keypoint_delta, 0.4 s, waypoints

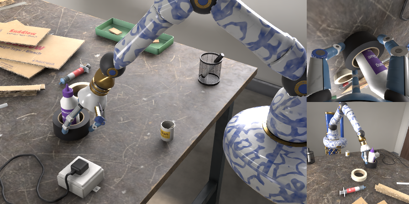R -220 861 1070, -46 88 9, -87 -47 16, 102, tips 0 -44 148, 61 23 148, -63 24 148. Camera 904, 1 59 81, 100 -1 0

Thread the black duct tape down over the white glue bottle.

R500507500487494503513507498t500503499i474495500m526493501
